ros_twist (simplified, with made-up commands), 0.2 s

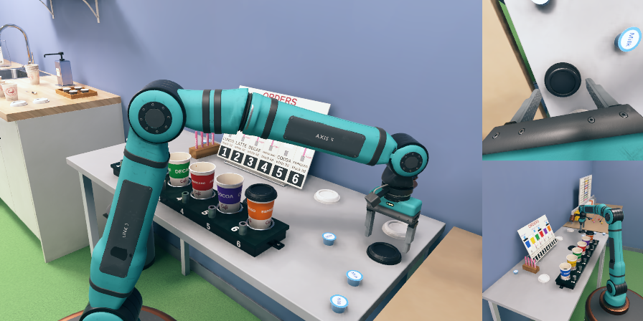R 713 -279 47, 0 0 -100, -39 92 0, 86. Base. Camera 60 -871 572, 37 85 -37, 92 -39 2

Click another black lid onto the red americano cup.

twist: {linear: {x: 0.001, y: -0.002, z: -0.033}, angular: {x: 0.00, y: 0.00, z: 0.00}}
gripper: {position: 0.086}
cmd_vel: {linear: {x: 0.000, y: 0.000}, angular: {z: 0.00}}
